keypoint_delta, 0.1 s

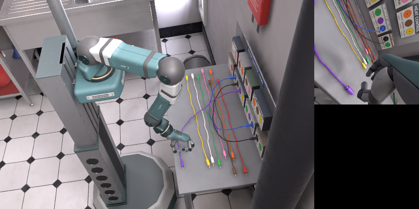R -40 1293 774, 4 90 -44, 100 -3 3, 9, tips 18 30 106, 18 64 108, 7 43 74. Camera 1359, -10 76 64, 99 13 0

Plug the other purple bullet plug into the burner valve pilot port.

R488508490498493488498494489t500499500i500500500m500500499
